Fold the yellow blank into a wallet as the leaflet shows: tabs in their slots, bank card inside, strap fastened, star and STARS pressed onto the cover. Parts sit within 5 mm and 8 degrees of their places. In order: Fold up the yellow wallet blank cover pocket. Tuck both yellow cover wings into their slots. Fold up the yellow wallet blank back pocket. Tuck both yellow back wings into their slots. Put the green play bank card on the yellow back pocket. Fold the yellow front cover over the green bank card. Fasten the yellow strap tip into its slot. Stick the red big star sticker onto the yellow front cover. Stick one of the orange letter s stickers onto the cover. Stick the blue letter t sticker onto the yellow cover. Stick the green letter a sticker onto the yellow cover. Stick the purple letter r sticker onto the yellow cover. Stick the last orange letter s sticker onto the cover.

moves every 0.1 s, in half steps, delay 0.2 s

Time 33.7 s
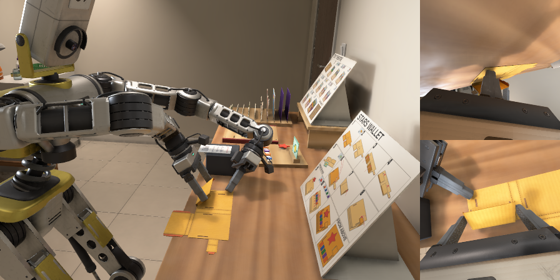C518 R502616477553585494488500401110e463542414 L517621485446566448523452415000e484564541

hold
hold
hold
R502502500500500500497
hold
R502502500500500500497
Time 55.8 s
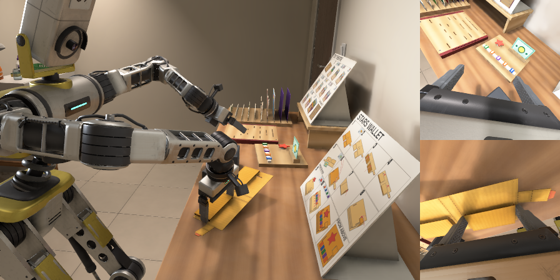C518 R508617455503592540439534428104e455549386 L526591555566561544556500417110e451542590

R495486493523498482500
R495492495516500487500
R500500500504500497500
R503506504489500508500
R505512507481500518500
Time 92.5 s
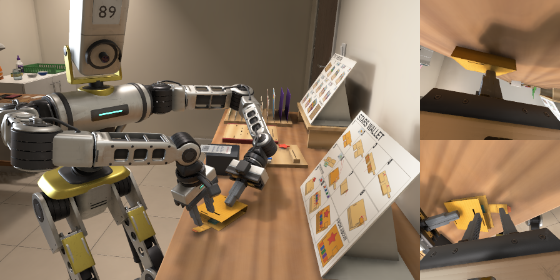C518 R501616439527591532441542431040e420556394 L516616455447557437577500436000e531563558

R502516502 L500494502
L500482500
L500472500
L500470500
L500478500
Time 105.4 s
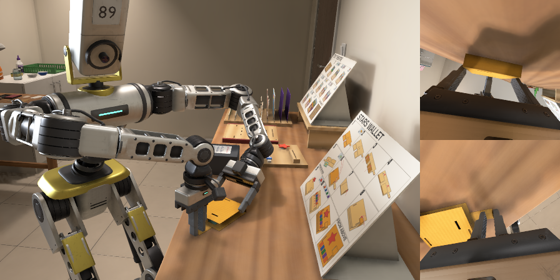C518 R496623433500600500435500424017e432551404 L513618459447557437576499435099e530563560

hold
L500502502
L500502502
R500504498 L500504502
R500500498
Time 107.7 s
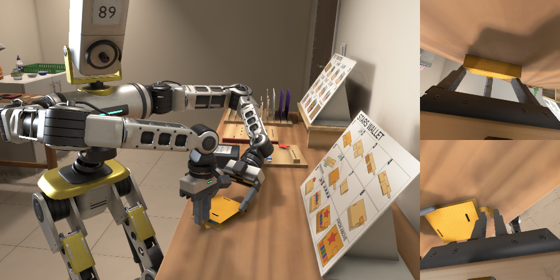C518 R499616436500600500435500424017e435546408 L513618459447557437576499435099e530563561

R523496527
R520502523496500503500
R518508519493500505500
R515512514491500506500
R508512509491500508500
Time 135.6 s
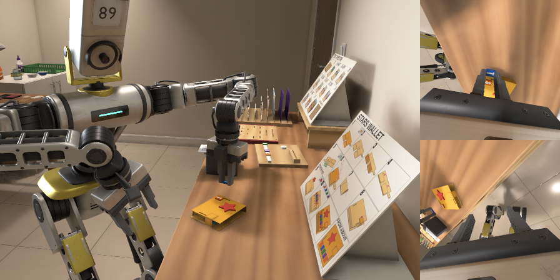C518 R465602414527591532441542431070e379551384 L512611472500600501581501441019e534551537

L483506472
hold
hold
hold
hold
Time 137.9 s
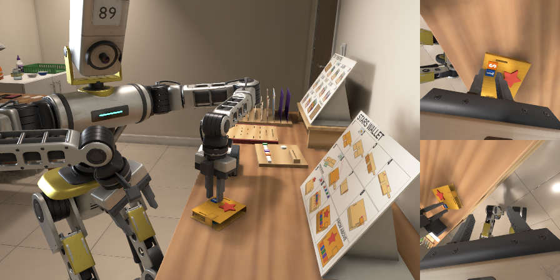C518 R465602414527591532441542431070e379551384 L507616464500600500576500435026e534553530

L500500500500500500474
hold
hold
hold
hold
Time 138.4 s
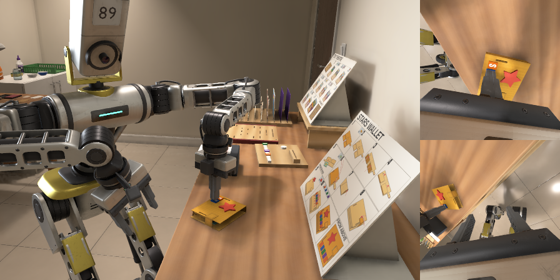C518 R465602414527591532441542431070e379551384 L507616464500600500576500435000e534553530

L500506500
L500510500
L500510500
L500508500
L500506500
hold
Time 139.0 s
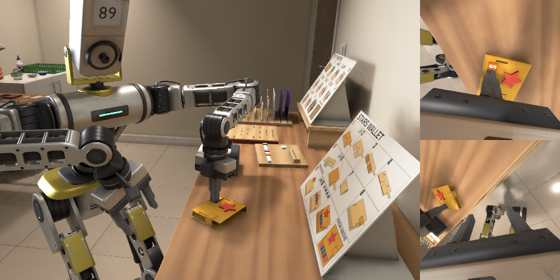C518 R465602414527591532441542431070e379551384 L507617464500600500576499435000e534553530

hold
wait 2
L500494500
L503482506500498500536
L512470524500496500500e501484532
L523466551500492500500e500484561
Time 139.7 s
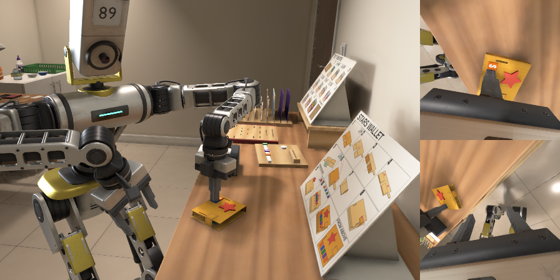C518 R465602414527591532441542431070e379551384 L507615464500600500576500435015e534553530

L541466574500488500500e495486588
L558470592500486500500
L569480596500484502500
L573494597502484500500
L570500602502482500500
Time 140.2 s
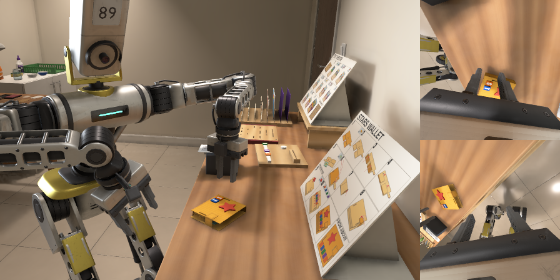C518 R465602414527591532441542431070e379551384 L519607484500600499583500444036e531552556

L563500607502482500500
L553502611502484500500
L546502614502484500500
L542500617502482500500
L542500617500482500500
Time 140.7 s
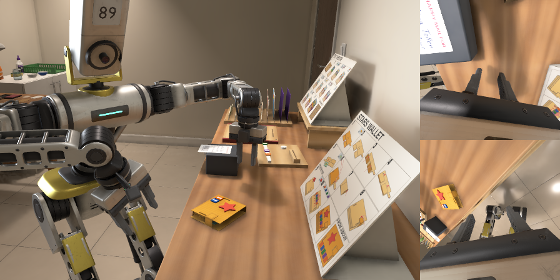C518 R465602414527591532441542431070e379551384 L535608514500600500591500458036e518559583

L540500617500484500500
L540500617502484498500e437526547
L540500617502482500500e444526538
L540502617502482500500e448520531
L540502617502482500500e461512521
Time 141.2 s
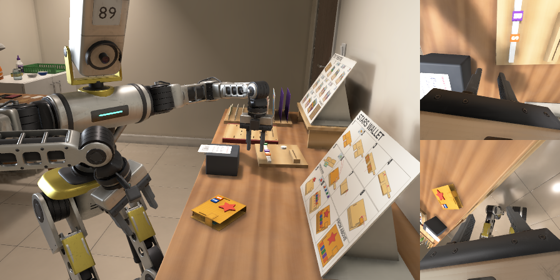C518 R465602414527591532441542431070e379551384 L547607546500600500596500474036e500566599

L542502615502484500500e470508515
L544506612502484500500e479506510
L543512606502484500500e492504503
L539512585502486498500
L530510560502490498500
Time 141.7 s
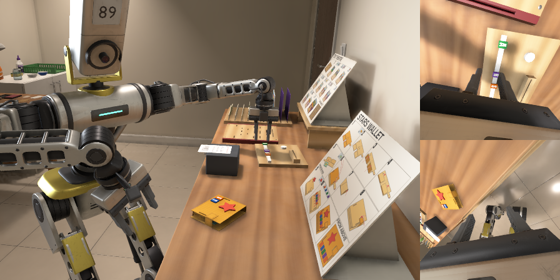C518 R465602414527591532441542431070e379551384 L558609577499600500599501489036e492568603

L518506531
hold
hold
L502498498500500500500
hold
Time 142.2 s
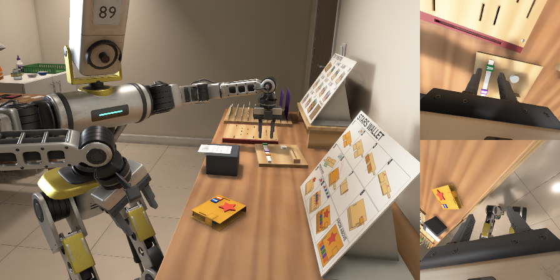C518 R465602414527591532441542431070e379551384 L561611585500600500600500494036e492567603

L500500500
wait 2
L500518500
L498534500500498500500
L498536500
L500528500
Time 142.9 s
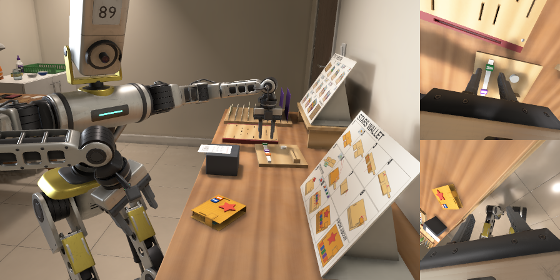C518 R465602414527591532441542431070e379551384 L561613585500600500600500494036e492567603

L500516500
L500504500500500500474
hold
L500500500
hold
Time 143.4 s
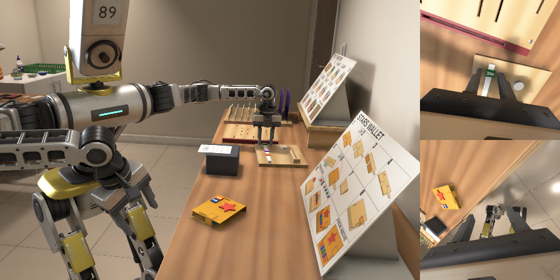C518 R465602414527591532441542431070e379551384 L561618585500600500600500495019e492568603

L498496498
L493482485500502500500
L484466464500506500500e498504500
L470466432500510500500e498506500
L461472405500512500500e506502497
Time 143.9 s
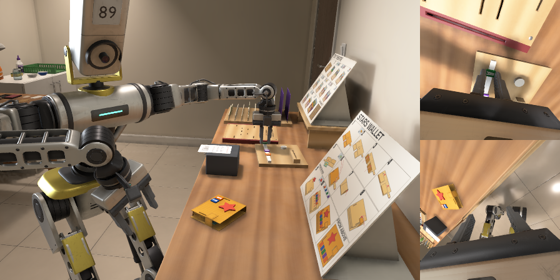C518 R465602414527591532441542431070e379551384 L560614581500600500600500492019e491568603

L463484391500514502500e521496490
L466492386498514502500e532492484
L468498384498514500500e543490476
L466500382500514500500
L462500385498516500500
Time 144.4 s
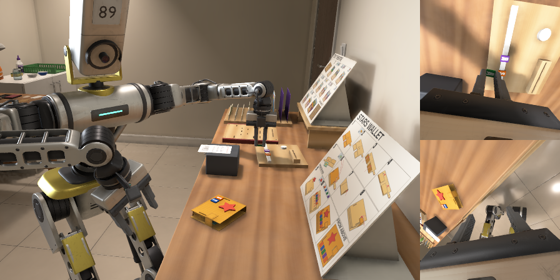C518 R465602414527591532441542431070e379551384 L550610552500600501598500480019e497567600

L456500388498516500500
L451500389498516500500
L449500391500516500500
L447500391498516502500
L445500392498516502500
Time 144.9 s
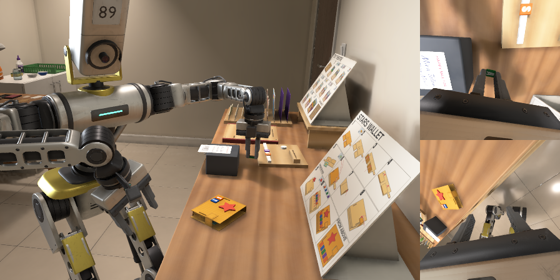C518 R465602414527591532441542431070e379551384 L538610522501600501594500466019e513561589

L443500394498518500500
L443500394500518500500e557470405
L442500396500518500500e551466392
L440498397498518500500e540470392
L438502399498518500500
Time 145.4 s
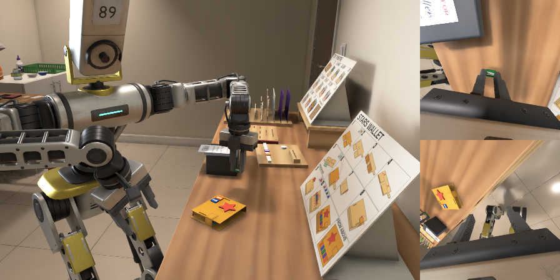C518 R465602414527591532441542431070e379551384 L522610493501600501587500451019e529553564

L439502403498516500500
L443506406498516500500
L453508413498514500500
L465510427500510500500
L474508446500508500500
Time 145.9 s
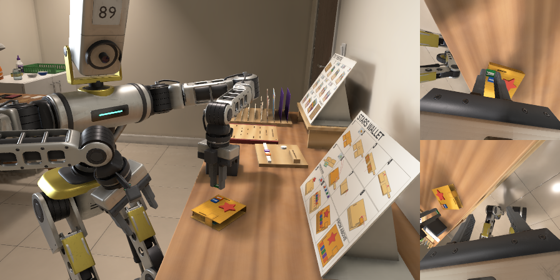C518 R465602414527591532441542431070e379551384 L506611467500600500578500438019e534550533

L487504470
L496500490498502500500e499496494
Le498492500
hold
hold
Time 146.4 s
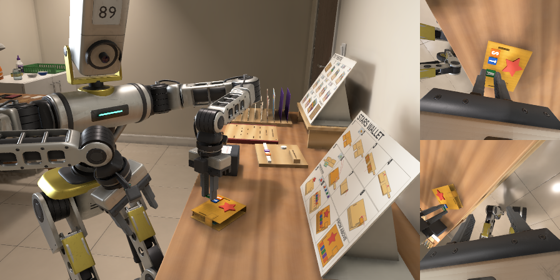C518 R465602414527591532441542431070e379551384 L503612459500600500576500435019e533549524

hold
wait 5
L500514502
L500528502
L500528500
L500518498
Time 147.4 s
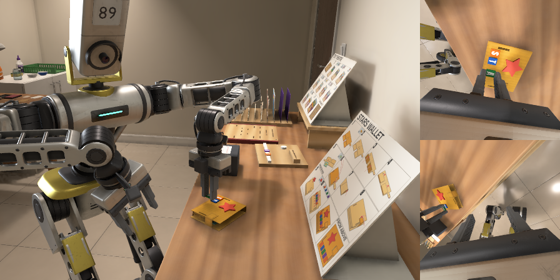C518 R465602414527591532441542431070e379551384 L503614459500600500576500435019e533550524

L500510500
L500504500500500500510
L500500500500500500507
hold
hold
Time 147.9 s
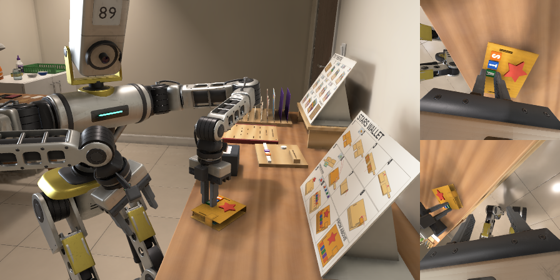C518 R465602414527591532441542431070e379551384 L503618459500600500576500435028e533552524

L500498500
L503492504
L505484505
L503488504
hold
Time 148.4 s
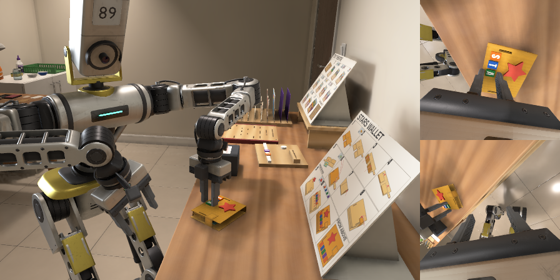C518 R465602414527591532441542431070e379551384 L503616460500600500576500435026e533551525

hold
L500500500500500500474
hold
hold
hold
L500502500
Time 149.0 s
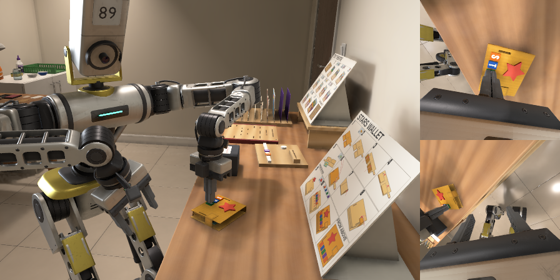C518 R465602414527591532441542431070e379551384 L503616460500600500576500435000e533551525

L500508500
L500512500
L500510500
L500506500
hold
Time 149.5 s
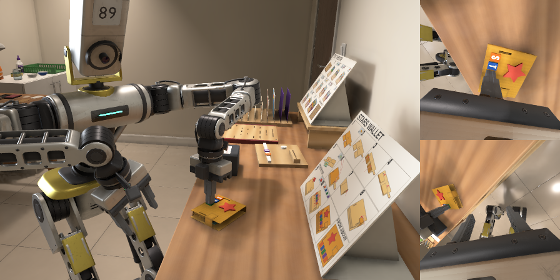C518 R465602414527591532441542431070e379551384 L503617460500600500576500435000e533552525

hold
L500506500
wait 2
L500494500
L503482504500498500536
L512468522500496500500
L526464548500492500500
L545466573500486500500
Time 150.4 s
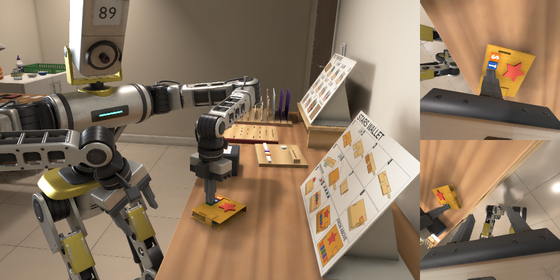C518 R465602414527591532441542431070e379551384 L504615461500600500577500436015e533550527

L560472589500484500500
L569482596500482500500e488508622
L574494599500482502500e477514615
L574500599500482500500e468520609
L572502601502480500500e461524604
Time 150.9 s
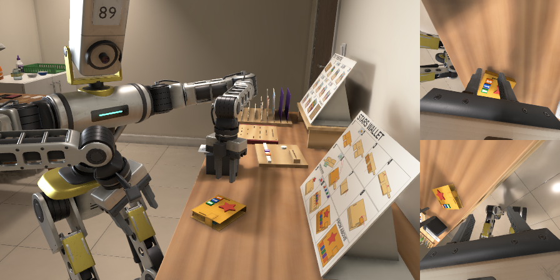C518 R465602414527591532441542431070e379551384 L519607483500600499585500447036e531551557

L566500604502480500500
L563500605502480500500
L559500608502482500500
L555500610502482500500
L550500613500480498500
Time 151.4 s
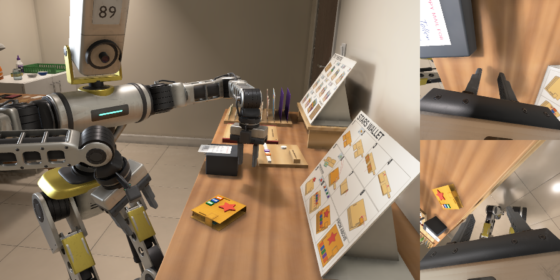C518 R465602414527591532441542431070e379551384 L537607511500600500593500463036e518558583

L544500614500480498500e440528553
L540500615502482500500e447526544
L542502615502482500500e451524535
L544508612502482500500e458520527
L546512606502482500500
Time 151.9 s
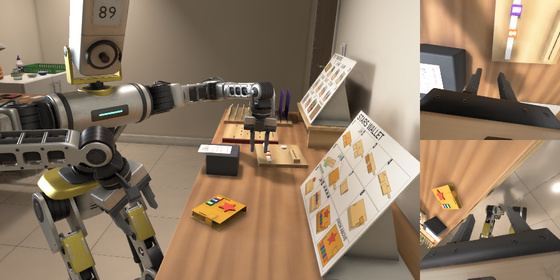C518 R465602414527591532441542431070e379551384 L550607542500600500598500480036e502565597

L541512584502486500500
L530512558500490500500
L517506530
L508502509
hold
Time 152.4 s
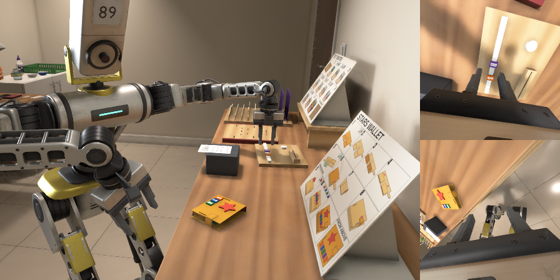C518 R465602414527591532441542431070e379551384 L560610565499600499600501493036e498567600

hold
hold
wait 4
L500500498
hold
hold
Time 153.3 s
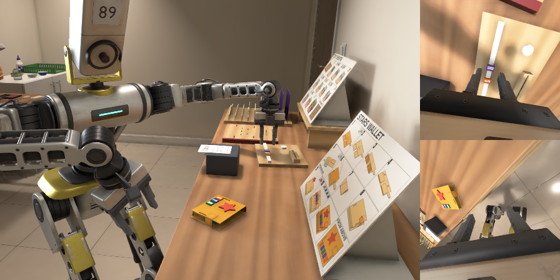C518 R465602414527591532441542431070e379551384 L560610565500600500600500493036e498566600

hold
L500516500500498500500
L502534500
L502536500
L500528500
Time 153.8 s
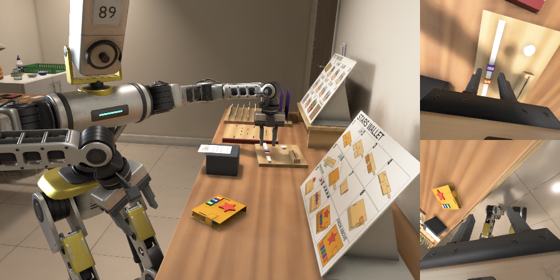C518 R465602414527591532441542431070e379551384 L560614565500600500600500494036e498566600

L498516500
L500504500502500500474
hold
hold
hold
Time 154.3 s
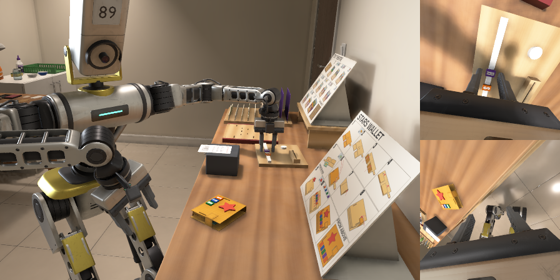C518 R465602414527591532441542431070e379551384 L560618565500600501600500494019e498566600

L497496496
L491482485498502498500
L482466467498506500500e504504497
L467464437500510500500e513504492
L454472410502514500500e522498486
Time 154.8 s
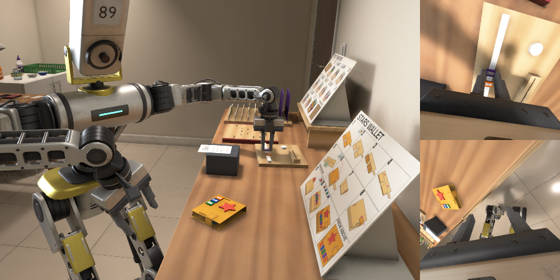C518 R465602414527591532441542431070e379551384 L558614561500600500600500492019e498566600

L450484397500516500500
L451494393498516502500
L451500391498516502500
L449500391500516500500
L443500394500516500500
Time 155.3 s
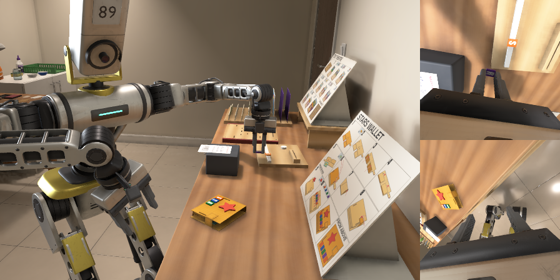C518 R465602414527591532441542431070e379551384 L545610534500600500598500478019e507563594

L442500396498518502500
L440500397498518502500
L440500397498518500500
L442500396498518500500e554470412
L442500396498520500500e550464400
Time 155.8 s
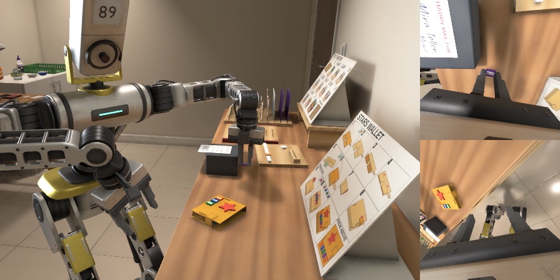C518 R465602414527591532441542431070e379551384 L529610505500600501593500462019e522557577

L442498396500520500500
L440500397500518500500
L440502399498518500500
L438502401498518500500
L441504407498516500500
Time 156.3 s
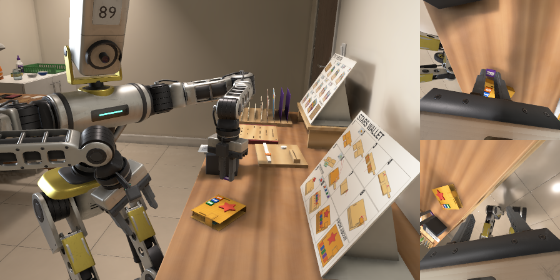C518 R465602414527591532441542431070e379551384 L513610477501600501584500446019e533549546

L449508413498514500500e495494397
L462510429498512500500e490496418
L472508446498510500500e490500441
L485504472e492500467
L496502490500502500500
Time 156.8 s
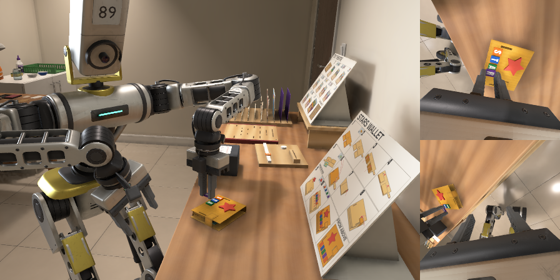C518 R465602414527591532441542431070e379551384 L500612456500600500577500436019e532548520

hold
hold
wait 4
L500514500
L500526500
L498526500
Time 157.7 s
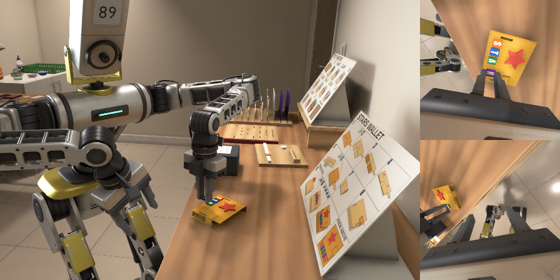C518 R465602414527591532441542431070e379551384 L500612455500600500576500435019e532549519

L498518500
L500510500
L500504500500500500510
L500500500500500500507
L500498502
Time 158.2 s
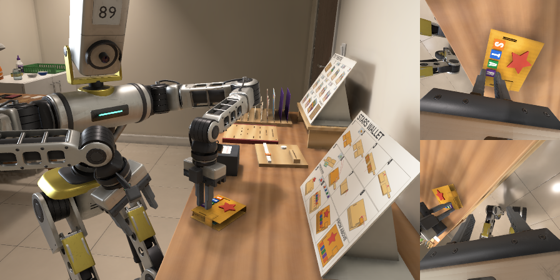C518 R465602414527591532441542431070e379551384 L500618455500600500576500435021e532551518

L503492504
L505486505
L503488504
hold
hold
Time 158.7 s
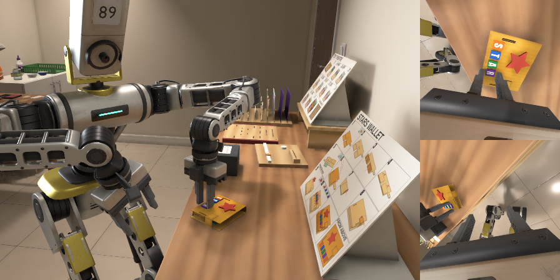C518 R465602414527591532441542431070e379551384 L500616456500600500576500435026e532550520

L502500500500500500474
hold
L500500500
hold
hold
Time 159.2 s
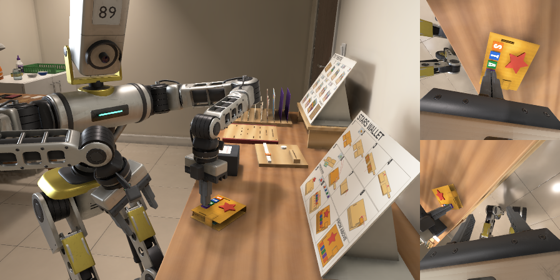C518 R465602414527591532441542431070e379551384 L500615456500600500576500435000e532550520

L500506500
L500510500
L500510500
L500508500
L500506500
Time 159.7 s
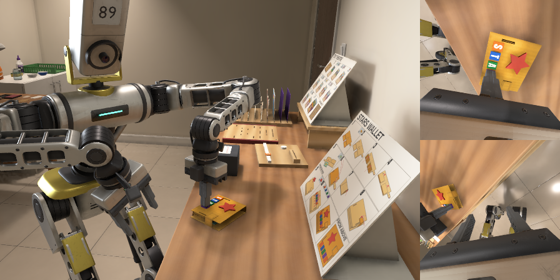C518 R465602414527591532441542431070e379551384 L500617456500600500576500435000e532551520

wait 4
L500492500
L503480504500500500536
L514468522500496500500
L528464544500492500500
L546466567498486500500
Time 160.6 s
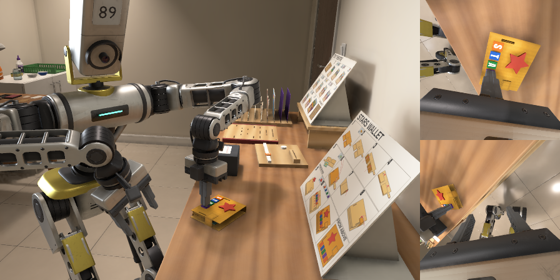C518 R465602414527591532441542431070e379551384 L501614457500600500576500435018e532549522

L561472583500484500500
L570482589500482502500e495500614
L574494591500482502500
L577500592502480500500
L575502595502480500500
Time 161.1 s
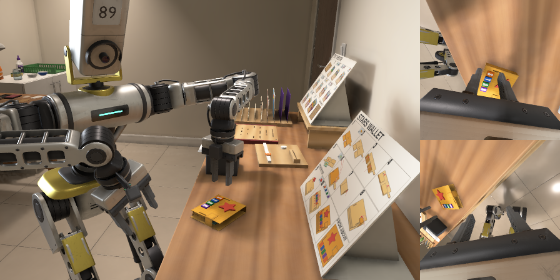C518 R465602414527591532441542431070e379552384 L516607477500600499585500447036e532549551

L571502595502482500500
L567500598502482498500
L562500603502480498500
L557500606500480500500
L551500607500480500500
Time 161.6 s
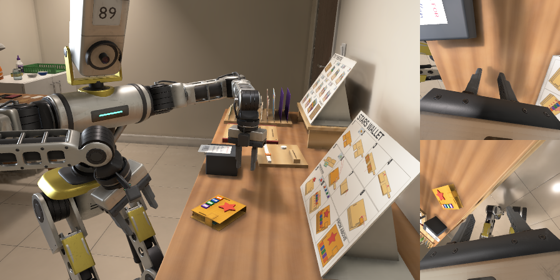C518 R465602414527591532441542431070e379551384 L535607503500600500593500463036e522557577

L547500610502482500500
L545500610502482500500
L545502610502480500500
L546506606502480500500e459520531
L549512597500482500500e468518524
